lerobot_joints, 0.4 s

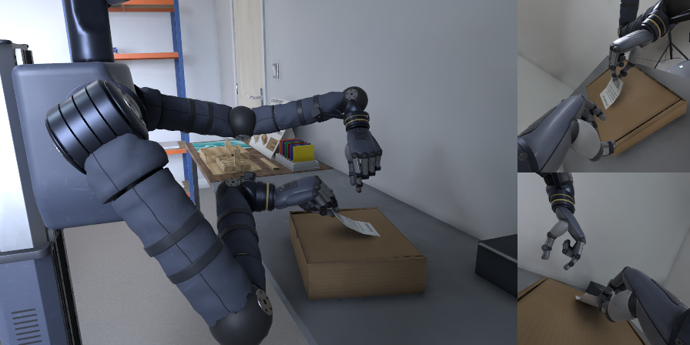R joints 30 16 -71 118 -52 -99 80, 503 -44 124, 74 -11 -66, 61 -30 73, 0, tips 16 42 123, 17 53 124, 7 45 63, -10 43 56, -22 42 51. L joints 74 15 -58 53 96 -90 -69, 615 58 146, 0 0 -100, 24 97 0, 25, tips 15 -19 124, 15 -75 126, 7 -44 74, -10 -40 66, -22 -39 59. Torso joints 641. Base. Camera 136 -804 433, 25 94 -25, 96 -27 -4
{"right_j1.pos": 29.6, "right_j2.pos": 15.8, "right_j3.pos": -70.8, "right_j4.pos": 118.1, "right_j5.pos": -52.5, "right_j6.pos": -98.6, "right_j7.pos": 79.5, "right_grip.pos": 0, "right_thumb_x.pos": 16.1, "right_thumb_y.pos": 42.1, "right_thumb_z.pos": 123.2, "right_index_x.pos": 17.1, "right_index_y.pos": 52.8, "right_index_z.pos": 124.1, "right_middle_x.pos": 6.8, "right_middle_y.pos": 45.0, "right_middle_z.pos": 62.8, "right_ring_x.pos": -10.0, "right_ring_y.pos": 43.3, "right_ring_z.pos": 55.6, "right_little_x.pos": -21.9, "right_little_y.pos": 41.9, "right_little_z.pos": 50.5, "left_j1.pos": 74.5, "left_j2.pos": 15.2, "left_j3.pos": -57.6, "left_j4.pos": 53.5, "left_j5.pos": 95.8, "left_j6.pos": -90.4, "left_j7.pos": -69.4, "left_grip.pos": 26, "left_thumb_x.pos": 14.8, "left_thumb_y.pos": -19.0, "left_thumb_z.pos": 124.4, "left_index_x.pos": 15.2, "left_index_y.pos": -74.6, "left_index_z.pos": 125.7, "left_middle_x.pos": 6.6, "left_middle_y.pos": -43.9, "left_middle_z.pos": 74.3, "left_ring_x.pos": -9.8, "left_ring_y.pos": -39.9, "left_ring_z.pos": 66.2, "left_little_x.pos": -21.6, "left_little_y.pos": -39.4, "left_little_z.pos": 59.4, "t1.pos": 640.7, "forward.pos": 0.0, "left.pos": 0.0, "turn_left.pos": 0.0}

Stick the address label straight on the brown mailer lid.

{"right_j1.pos": 28.1, "right_j2.pos": 15.9, "right_j3.pos": -71.3, "right_j4.pos": 117.5, "right_j5.pos": -53.0, "right_j6.pos": -98.3, "right_j7.pos": 80.7, "right_grip.pos": 0, "right_thumb_x.pos": 19.4, "right_thumb_y.pos": 51.8, "right_thumb_z.pos": 119.4, "right_index_x.pos": 18.3, "right_index_y.pos": 44.3, "right_index_z.pos": 120.9, "right_middle_x.pos": 6.8, "right_middle_y.pos": 44.5, "right_middle_z.pos": 63.3, "right_ring_x.pos": -10.4, "right_ring_y.pos": 42.8, "right_ring_z.pos": 55.6, "right_little_x.pos": -21.3, "right_little_y.pos": 41.1, "right_little_z.pos": 51.3, "left_j1.pos": 74.5, "left_j2.pos": 15.2, "left_j3.pos": -57.6, "left_j4.pos": 53.4, "left_j5.pos": 95.8, "left_j6.pos": -90.4, "left_j7.pos": -69.4, "left_grip.pos": 26, "left_thumb_x.pos": 14.9, "left_thumb_y.pos": -19.1, "left_thumb_z.pos": 124.4, "left_index_x.pos": 15.2, "left_index_y.pos": -73.6, "left_index_z.pos": 125.0, "left_middle_x.pos": 6.6, "left_middle_y.pos": -43.8, "left_middle_z.pos": 74.4, "left_ring_x.pos": -9.9, "left_ring_y.pos": -40.4, "left_ring_z.pos": 66.3, "left_little_x.pos": -21.2, "left_little_y.pos": -39.5, "left_little_z.pos": 58.9, "t1.pos": 640.7, "forward.pos": 0.0, "left.pos": 0.0, "turn_left.pos": 0.0}
